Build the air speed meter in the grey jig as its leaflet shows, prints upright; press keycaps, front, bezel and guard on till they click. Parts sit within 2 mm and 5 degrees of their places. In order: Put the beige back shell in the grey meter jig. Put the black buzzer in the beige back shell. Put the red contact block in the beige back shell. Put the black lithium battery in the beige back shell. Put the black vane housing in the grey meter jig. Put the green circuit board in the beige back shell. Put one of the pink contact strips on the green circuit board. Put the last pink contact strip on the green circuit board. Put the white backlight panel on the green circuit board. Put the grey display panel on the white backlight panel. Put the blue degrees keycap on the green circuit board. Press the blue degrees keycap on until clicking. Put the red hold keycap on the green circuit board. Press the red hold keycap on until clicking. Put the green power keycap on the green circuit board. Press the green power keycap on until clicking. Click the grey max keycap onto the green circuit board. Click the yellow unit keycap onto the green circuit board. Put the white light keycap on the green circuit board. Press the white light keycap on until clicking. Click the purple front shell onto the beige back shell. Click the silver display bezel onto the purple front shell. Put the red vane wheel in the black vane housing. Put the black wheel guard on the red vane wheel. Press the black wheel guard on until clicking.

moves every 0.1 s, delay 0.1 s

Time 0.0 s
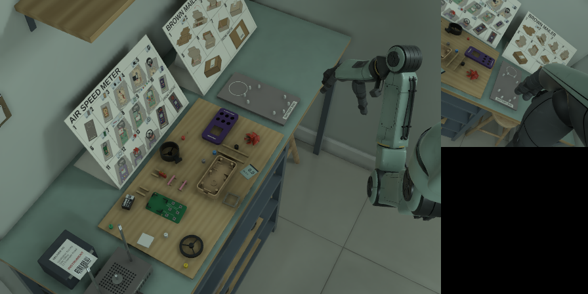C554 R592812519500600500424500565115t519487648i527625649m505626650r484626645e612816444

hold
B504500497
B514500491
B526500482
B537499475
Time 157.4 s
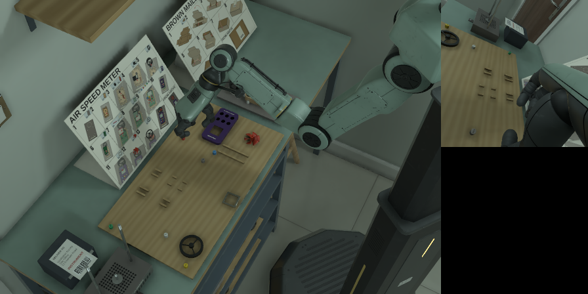C554 R480841513500600500418500442028t522524629i522589630m508553590r487548579e571813493

B500500518
R501499502
hold
R500500501
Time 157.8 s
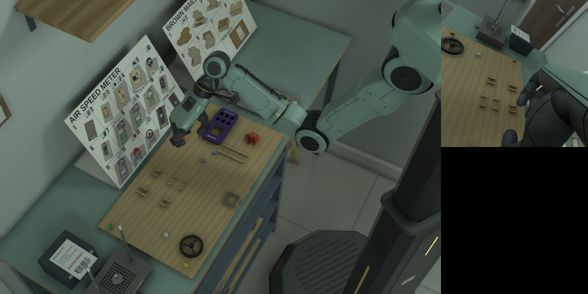C554 R476841505500600500422500438028t522524629i522589630m508553590r487548579e568813490

hold
hold
hold
R500503500e500504500
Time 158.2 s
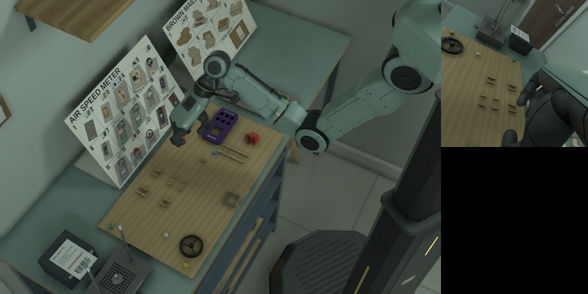C554 R476841505500600500422500438028t522524629i522589630m508553590r487548579e568813490

R500511500e500511500
R500518500e500518500
R500523500e501521500
R500526500e501521499
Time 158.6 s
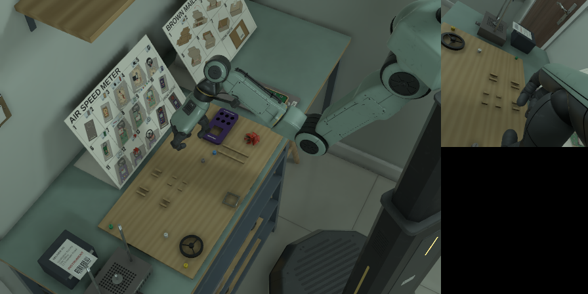C554 R476847505500600500422500438028t522524629i522589630m508553590r487548579e568818490

R500523500e501520500
R500520500e500520500
R500519500e500520500
R500516500e499520500
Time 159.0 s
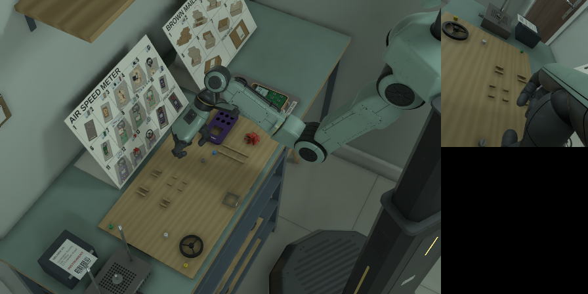C554 R476858505500600500422500438028t522524629i522589630m508553590r487548579e569827490

R500510500e498516501
hold
hold
hold
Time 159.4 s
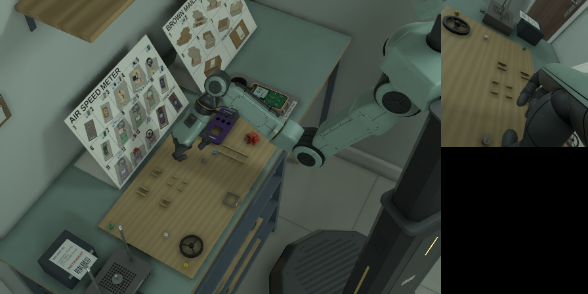C554 R476861505500600500422500438028t522524629i522589630m508553590r487548579e568833490

hold
hold
R506502505t500504500i501496500
R513504510500501500500t500507500i501493500
R521506515500502500500t500510500i501490500
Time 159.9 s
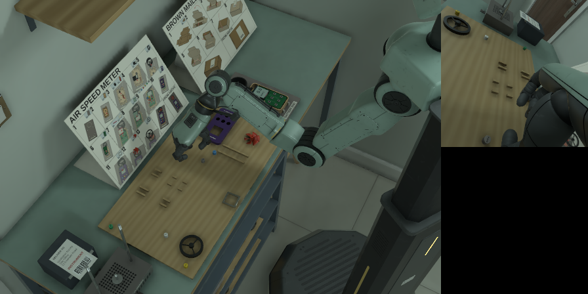C554 R477862506500600500422500438027t523525629i522588630m508553590r487548579e569833490

R525509518500502500500t500509500i501495500
R525512519500502500500i501495500
R522514517500503500500t500496499i500497499
R515513511t500503497i501490496m500500497r500500498
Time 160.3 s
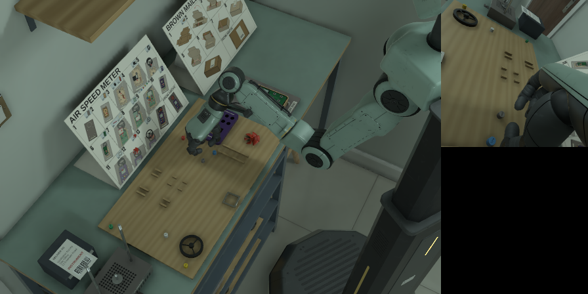C554 R488865513499600500420499440011t523536629i524579630m508553590r487548579e576836490

R508511506501502499500t500498500i500498500m500499500r500500501
R503506503t500502501m500500501r500500501
Rt500502500i500499500m500500501r500500501
R500500500500500500500t501511496i502490496m500500497r500500497
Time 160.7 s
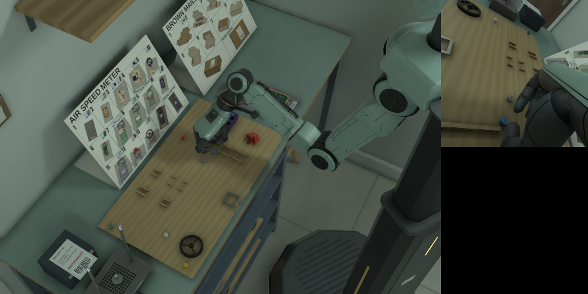C554 R492870517500600500418500443010t523535628i524575630m508552589r487548580e580838489

Rt500501501i500502501m500500501r500500501
R501501499t499498502m500500501r500500501
R503503496t499495502
R504505494
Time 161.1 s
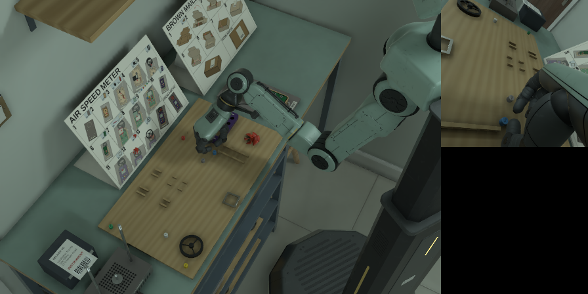C554 R492870517500600500418500443005t523539628i524574630m508552589r487548580e580838489

R503507495
R501508498
R500508500
R500507501
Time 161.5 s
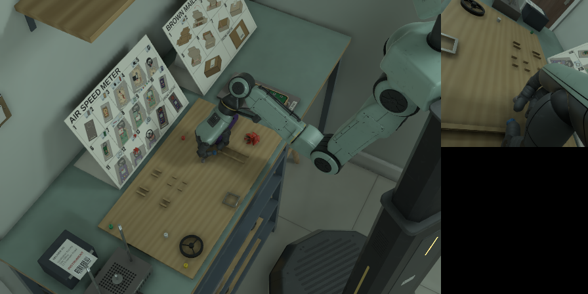C554 R493873515500600500418500443009t522537628i524576631m508552589r487548580e582839488

hold
R500501500
hold
hold
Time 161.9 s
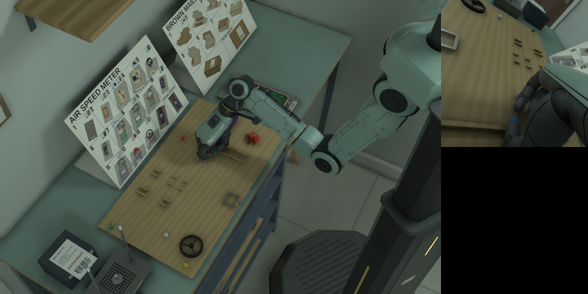C554 R493875515500600500418500443009t522537628i524576631m508552589r487548580e583839487

Rt500503500i500496500
Rt500505500i500495500
Ri500495500
Ri500495500
Ri501495500
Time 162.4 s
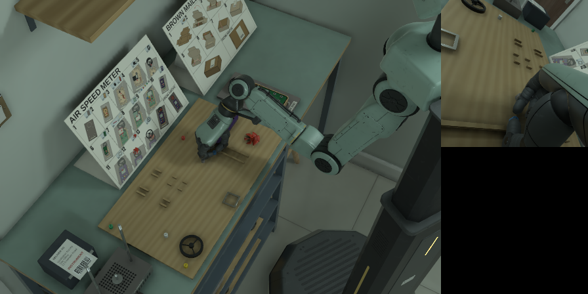C554 R493875515500600500418500443002t522541628i524571631m508552589r487548580e583839487

Rt500502500i501495500
Rt500503500i501495500
Rt500499500i500499499
Rt500501499i500498498m500500498r500500498
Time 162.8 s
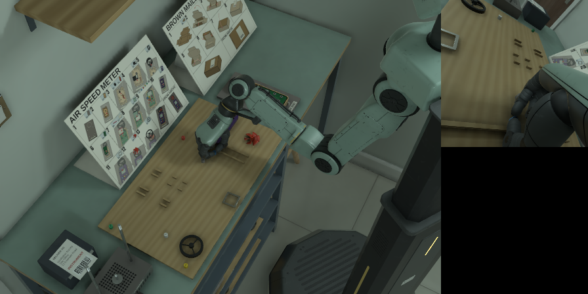C554 R493875515500600500418500443000t522542629i525567632m508552589r487548580e583839487

Rm500500497r500500497
R500495500t500503499i500497499m500500496r500500496
R500487500m500500496r500500497
R502480502500503500500r500501497
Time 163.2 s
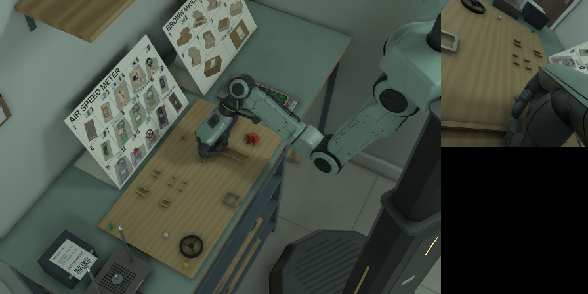C554 R493873515500600500418500443000t522541629i525567631m508552585r487548576e582839487

R507476507500510500500t501503499m500500498
R513479514500519500500
R519487519500528500500
R522494523500534500500
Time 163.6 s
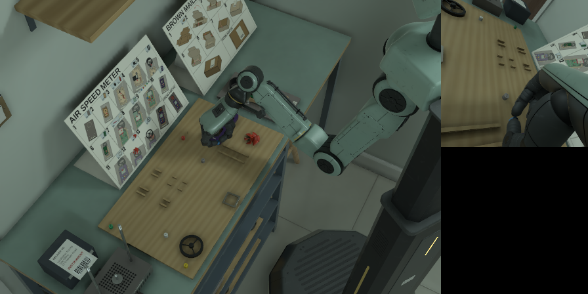C554 R497864520500600500408500462000t522541629i525567631m508552583r486549574e585839487

R523498524500535500500
R523500525500535499500
R523501525500535499500
R523501524501535500500
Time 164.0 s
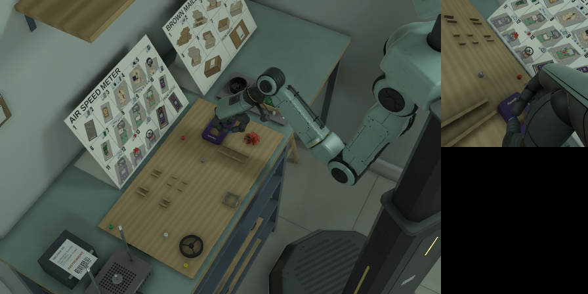C554 R508863530500600499401500515000t522541629i525567631m508552583r486549574e595842480

R523501524501535499500
R523501524501535499500
R523501525501535499500
R523501524501535499500
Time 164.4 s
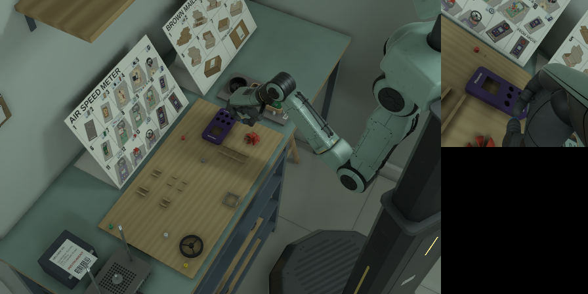C554 R518863541500600499423500564000t522541629i525567631m508552583r486549574e602844475

R522500524501535499500
R522500525501535499500
R523500525500535499500
R523501525500535499500
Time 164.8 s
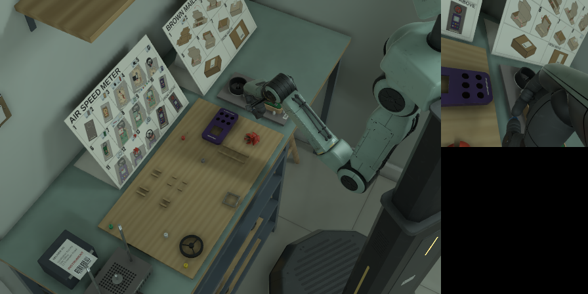C554 R528863552499600499467501594000t522541629i525567631m508552583r486549574e602844474

R523501525501535499500
R521500523501533499500
R518501519500529499500
R514503515500522498500
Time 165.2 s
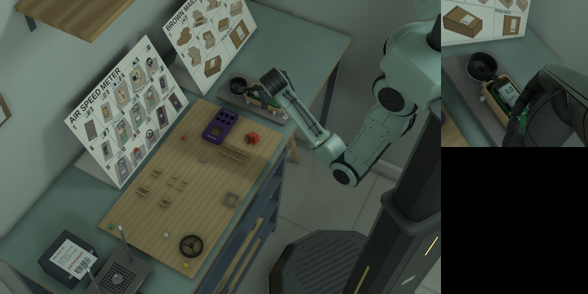C554 R538863562498600499518501598000t522541629i525567631m508552583r486549574e597843479

R509505511500515498500
R505505506500509499500
hold
hold
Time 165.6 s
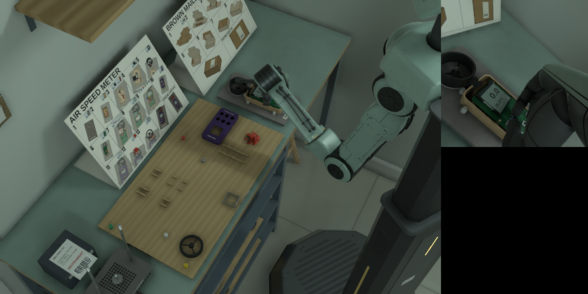C554 R542865566499600499538501593000t522541629i525567631m508552583r486549574e593842483

R500500500
hold
R500502500500500499500
R499504500498500497500
R499504501498500497500
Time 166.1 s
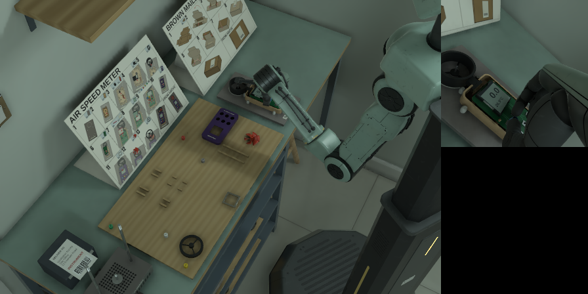C554 R542866566501600499538501593000t522541629i525567631m508552583r486549574e593842483

R500503501499500498500
R500502500
R500502500
hold
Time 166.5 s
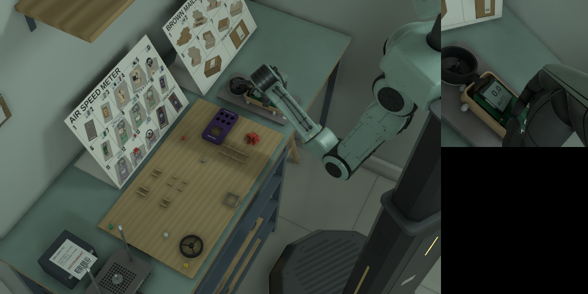C554 R542867566503600497538501593000t522541629i525567631m508552583r486549574e591841484

hold
Ri500498499
Rt500501500i500499500
Rt500499500i500501500
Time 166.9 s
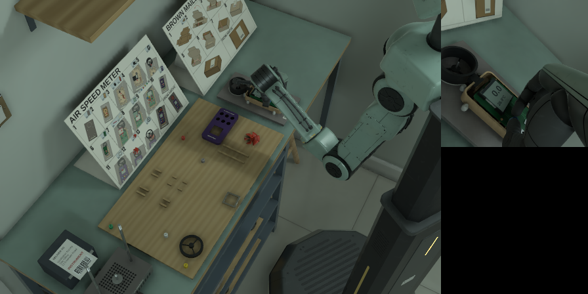C554 R542867567503600497538501593000t522541629i525567631m508552583r486549574e591841484

hold
Rt500498500i500501500
Rt500497500i499505500m500500502r500500502
Ri499506500m500500503r500499504
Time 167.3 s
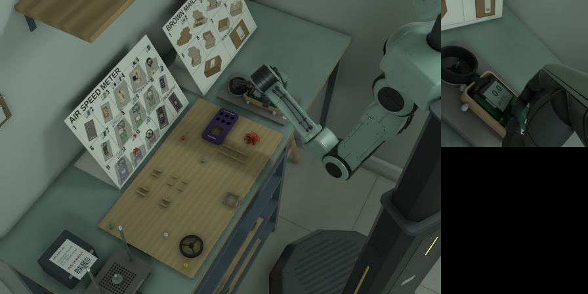C554 R542867567503600497538501593001t522540629i525568631m508552583r486549574e591841484

Rt500499500r500499504
Rt500501500m500500503r500500503
Rm500500503r500500502
hold
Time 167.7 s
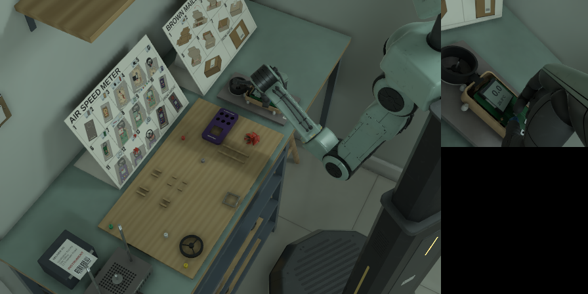C554 R542867567503600497538501593005t522539629i524574631m508552587r487549578e591841484

R501498499i500499499m500500502r500500501
R501495499
R504495497
R507497495
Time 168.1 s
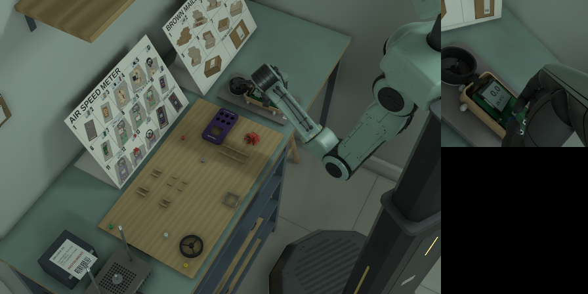C554 R542866566503600497538501593004t522539629i524573631m508552589r487549580e591841484

R506498496
R502499498
hold
hold
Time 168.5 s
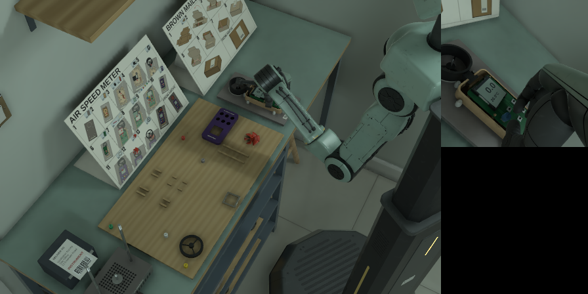C554 R544865565503600497538501593004t522539629i524573631m508552589r487549580e593842483

hold
R500500500
R500500503500500501500t500497500i500503500
R500500509501500501500t500493500i499507500
R501501514502500502500t500493500i499507500
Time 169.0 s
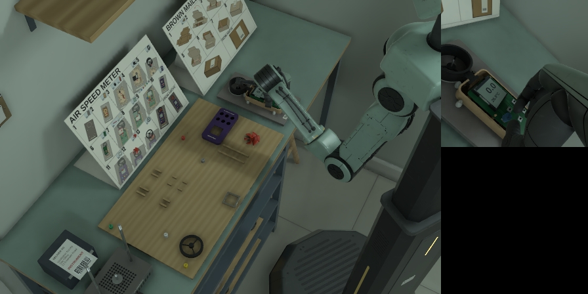C554 R544865565503600497538501593004t522539629i524573630m508552589r487549580e593842483

R501501515502500502500
R501501511
R500502505501500501500
R500503501
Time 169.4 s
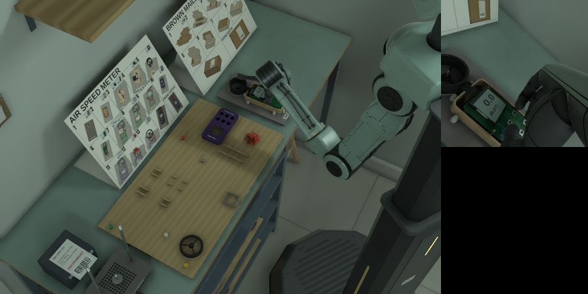C554 R544866571500600499538500593015t522532629i523581631m508552589r487549580e592841485

R500504500
R500505500
R500507500
R500508500
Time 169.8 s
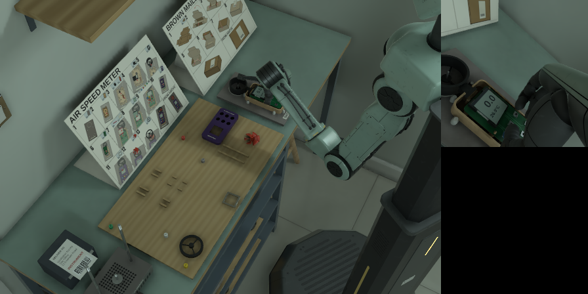C554 R544867571499600500538500593015t522532628i523581631m508552589r487549580e593841485

R501507500t500499501
R501505500
R501501500t500498502
R501497500t500498503
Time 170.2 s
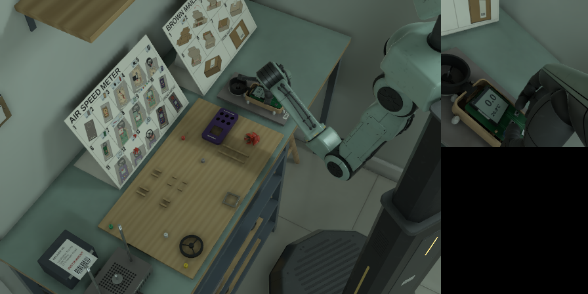C554 R544867571499600500538500593015t522533627i523581631m508552589r486549580e593841484

R500493500
R500492499t500499501
Rt500500499
hold
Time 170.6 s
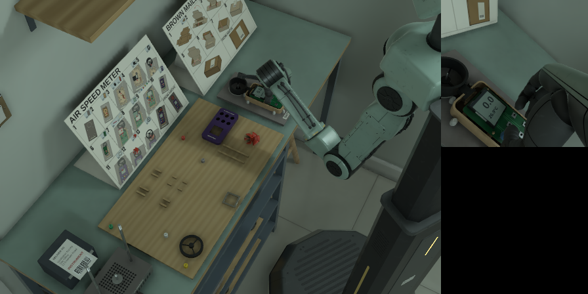C554 R544865571500600500538500593016t522531630i523581631m508552589r487549580e592841485

hold
R492497497500497500500t500502500i500498500
R483495492500494500500t500505500i501495500
R473497486500490500500
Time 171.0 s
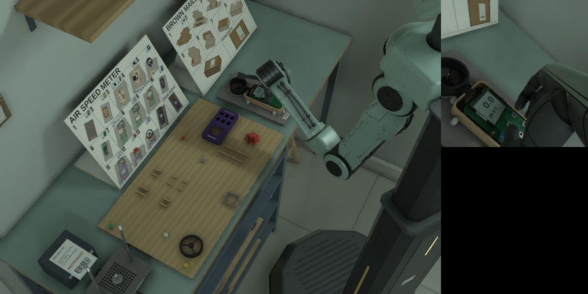C554 R543864571500600500536500593016t522532629i523580631m508552589r487549580e592841485

R463499481500487500500t500502499i500498499
R457500478500484500500t501508496i501492496m500500497r500500497
R453500476500483500500t500499500i499500500m500501500r500499500
R451500475500482500500t500499500i500498500m500500501r500500501
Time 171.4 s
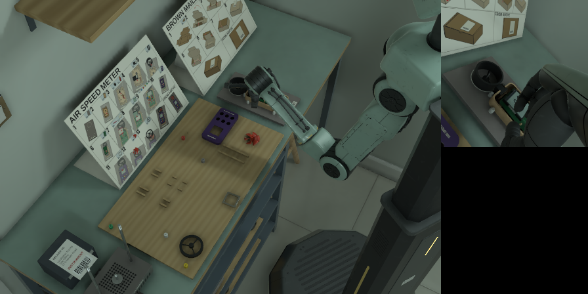C554 R527863563500600500517500599007t522538627i524575629m508552588r486549579e589841484

R451500474499482501500t499497502i499504502m500500502
R450500474499482501500
R451501475499482501500t500500501
R451500475499482501500
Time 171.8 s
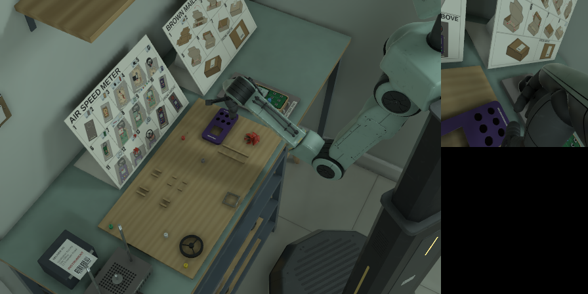C554 R505863552501600500490500599008t522536628i524576630m508552589r486548580e582839483

R451500475500482501500
R451499475500482501500
R452501475499482501500
R459506479499484501500
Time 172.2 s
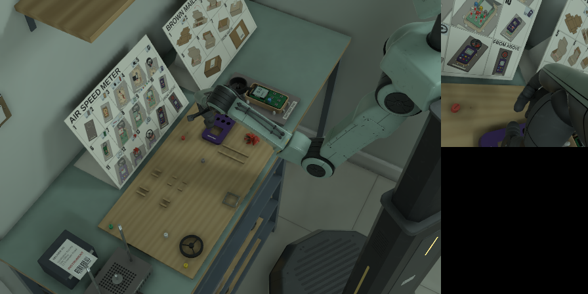C554 R483863540501600500463500593009t522536629i523576630m508552589r486549580e573836483

R468511484500488501500
R480514490500493502500
R492515496499497502500
R498509499
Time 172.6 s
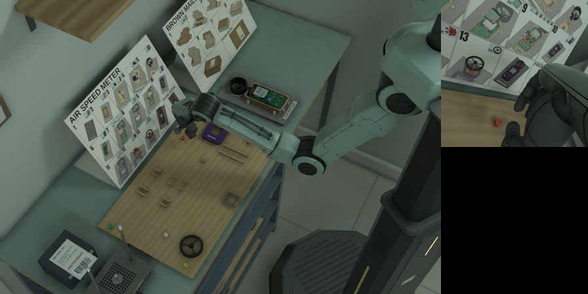C554 R469868533501600500446500584009t522537629i523576630m508552589r486549580e567834483

R500503501
hold
hold
R498503497
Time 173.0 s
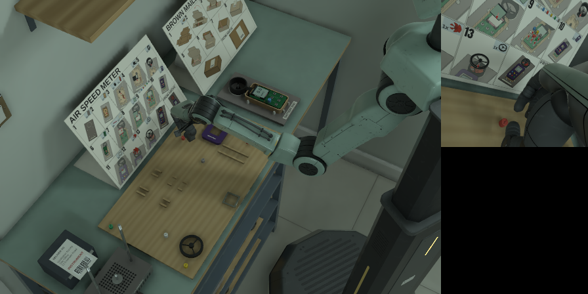C554 R468870533500600500446500584009t522537629i523576630m508552590r486549580e567834483

R495506495
R496507496
R499508499
R500508500
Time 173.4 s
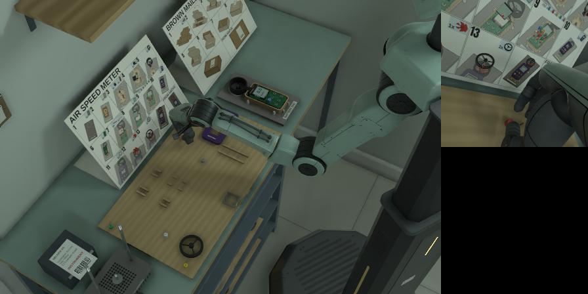C554 R467872531500600499446500584009t522537629i523576630m508552589r486549580e567834482

R500506500
R500503500
hold
hold
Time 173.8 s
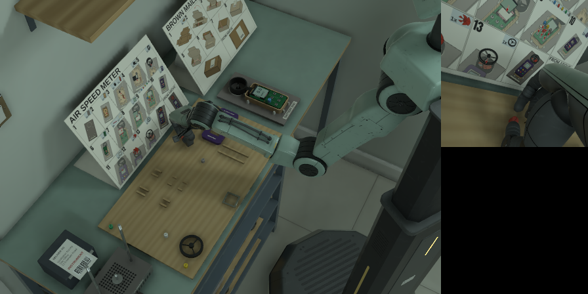C554 R467875531500600499446500584009t522537629i523576630m508552590r486549580e567834482

R501500500t500502500i500498500
Rt500505500i501495500
hold
Ri501495500
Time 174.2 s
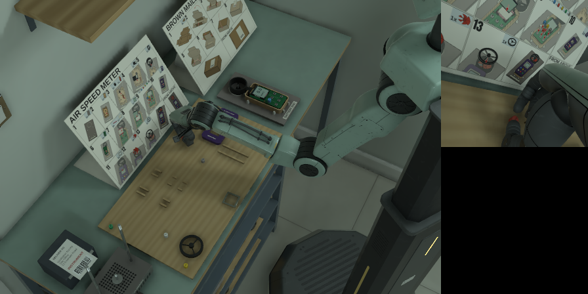C554 R467875531500600500446500584004t522540629i524573631m508552589r486549580e567834482

Ri500495500
Rt500502500i500495500
Rt500503500i500495500
Rt500504500i501495500
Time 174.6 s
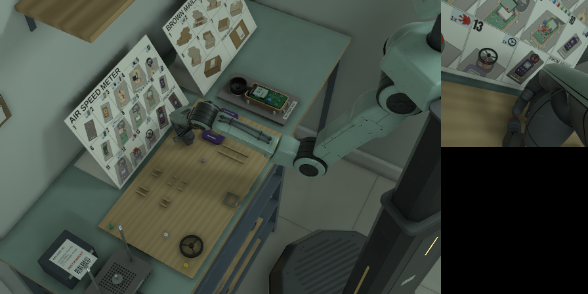C554 R467875531500600500446500584000t522542629i524568631m508552589r486549580e567834482

Rt500501499i500498499m500500499r500500499
R500501500t500502498m500500497r500500497
R500500500i500498498m500500496r500500496
R500495500m500500496
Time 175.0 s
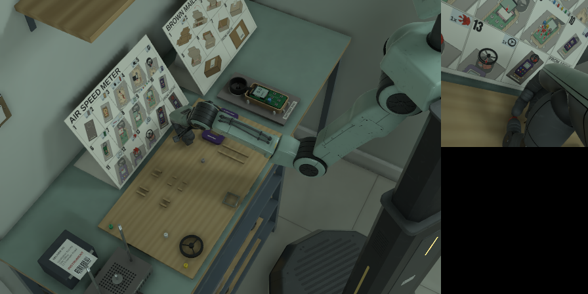C554 R467875531500600500446500584000t522542629i524567631m508552588r486549579e567834482

R501488500m500500497r500501497
R505478503500501500500
R513471507500504500500
R530475514500509500500m500500498r500500499
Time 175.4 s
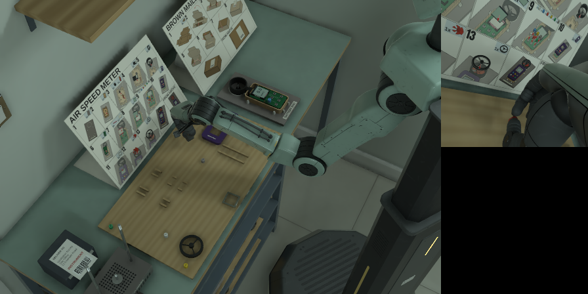C554 R468868532499600500447500585000t522542629i524567631m508552584r486550574e567834482

R547484520500513499500
R555492524500515499500
R557498525500516499500
R557501525500516499500
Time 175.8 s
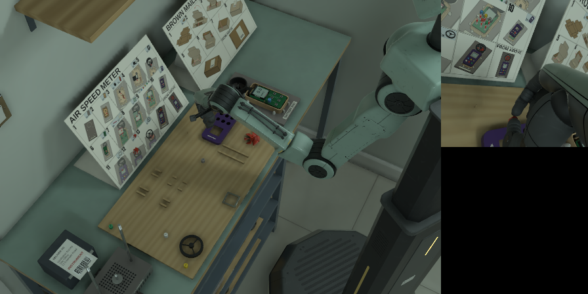C554 R489861541499600500465500594000t522542629i524567631m508552582r486549573e575837482

R556501525500517499500
R557500525500517499500
R557500525500516499500
R557501525500516499500
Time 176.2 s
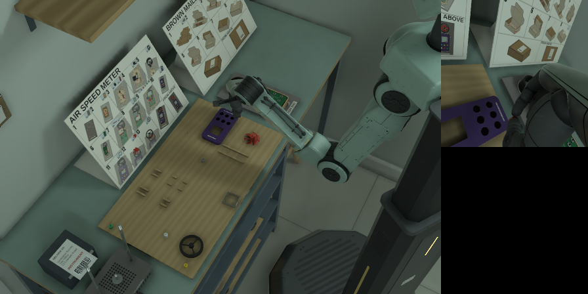C554 R514861552499600500489500599000t522542629i524567631m508552582r486549573e587841481

R557501525500517499500
R556501525500517499500
R553501524500515499500
R543504519500512499500
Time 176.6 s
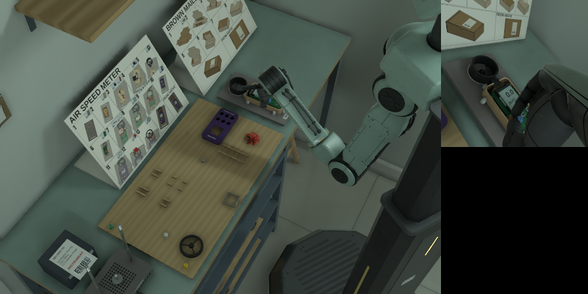C554 R539861563498600499514501599000t522542629i524567631m508552582r486549573e596842480

R531508513500509499500
R516509507500505499500
R505507502
R500504500
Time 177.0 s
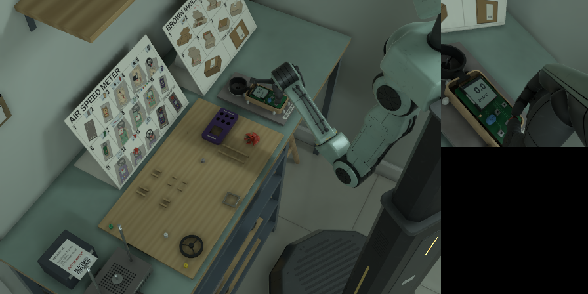C554 R550864567498600499525502597000t522542629i524567631m508552582r486549573e599843479

R500501500501500499500
hold
R500500500
hold
R500502501499500498500
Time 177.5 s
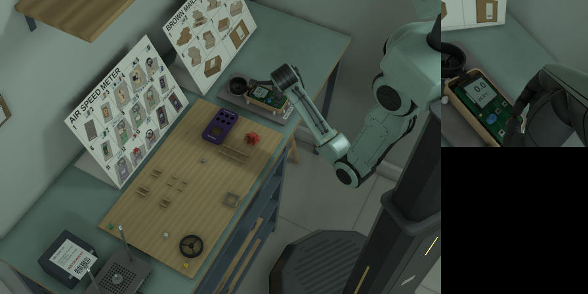C554 R550865567499600500525501597000t522542629i524567631m508552582r486549573e599843479

R499504501498500496500
R499504500
R500503500499500499500
hold
